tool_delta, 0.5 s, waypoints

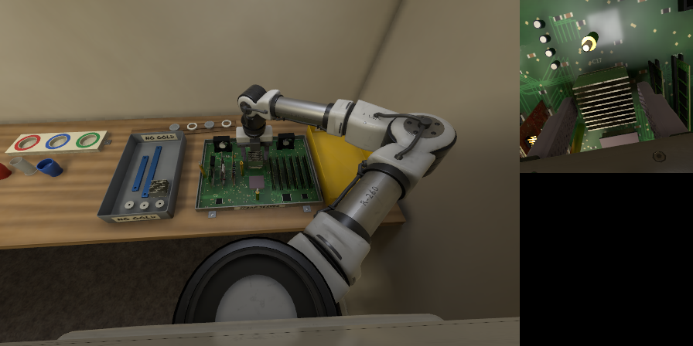R -16 542 459, 0 100 0, 100 0 6, 64. Base. Head -2 54. Camera 1411, 0 81 58, 100 0 0

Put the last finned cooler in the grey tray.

R500500501500500500461
